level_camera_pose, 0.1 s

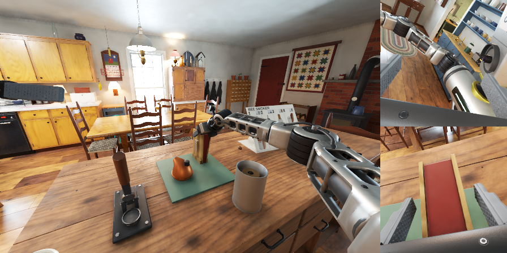R 66 276 693, -33 62 71, 91 0 42, 81. L -192 0 140, 100 7 -3, -1 -32 -95, 110. Base. Camera 442, 0 32 95, 100 0 0
R516569423467562571591500542081 L452500285600507497499468405110 B500500500

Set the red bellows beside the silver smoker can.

R516569423467562571591500542041
